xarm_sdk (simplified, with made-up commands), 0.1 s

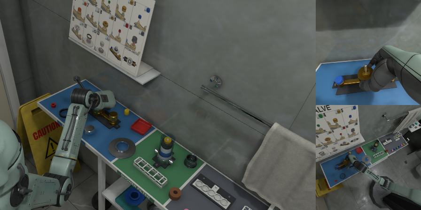R 670 401 70, 18 55 -82, 94 -33 -2, 34, tips 22 18 149, 19 88 150, 8 54 75, -14 51 67. Camera 7 -450 988, 61 47 -64, 68 -72 12
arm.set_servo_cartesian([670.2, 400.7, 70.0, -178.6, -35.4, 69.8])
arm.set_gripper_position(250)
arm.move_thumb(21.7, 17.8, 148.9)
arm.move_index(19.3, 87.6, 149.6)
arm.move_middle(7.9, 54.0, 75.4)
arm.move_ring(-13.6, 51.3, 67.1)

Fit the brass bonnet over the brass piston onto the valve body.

arm.set_servo_cartesian([669.3, 400.3, 68.9, -178.6, -35.4, 62.3])
arm.set_gripper_position(136)
arm.move_thumb(23.8, 45.2, 143.8)
arm.move_index(22.6, 63.1, 143.8)
arm.move_middle(7.9, 53.2, 76.0)
arm.move_ring(-13.6, 51.4, 67.0)
